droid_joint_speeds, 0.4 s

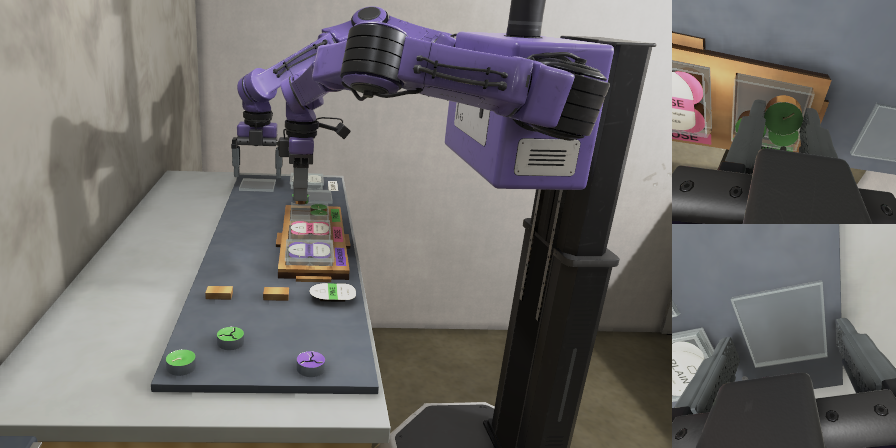R joints 114 49 43 87 -50 -75 -38, 550 -336 49, 0 0 -100, 100 -6 0, 94. L joints 101 -1 70 81 -50 -86 101, 450 -94 76, 0 0 -100, -3 -100 0, 35. Torso joints 739. Base. Camera 493 1081 454, -10 -93 -36, -100 9 4

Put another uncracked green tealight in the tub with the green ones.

[0.00, 0.00, 0.00, 0.00, 0.00, 0.00, 0.00, 0.00, -0.01, -0.01, -0.01, -0.01, -0.01, 0.01, 0.00, 0.66, 0.000, 0.000, 0.000, 0.000]
